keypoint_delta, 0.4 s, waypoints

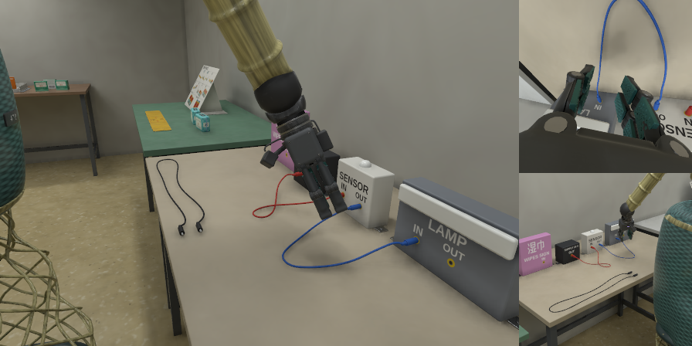R 135 282 602, 43 88 -21, 11 18 98, 46. Base. Camera 400, 0 35 94, 100 0 0

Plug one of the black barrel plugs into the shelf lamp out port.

R399490541461522494537485523 B500500500
